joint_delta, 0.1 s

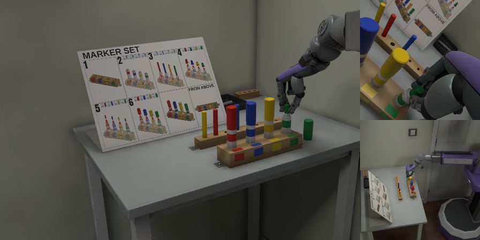R joints 18 82 66 22 -50 -37, 672 -132 110, 0 0 -100, 98 17 0, 4, tips 16 39 122, 24 62 123, 6 54 122, -8 30 72, -17 31 65. Torso joints 651. Base. Camera -82 510 425, 87 -37 -33, -41 -91 -5

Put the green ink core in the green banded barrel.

R499500501500501500502t500499500i500501500m500501500r500500501l501500500 B500500500
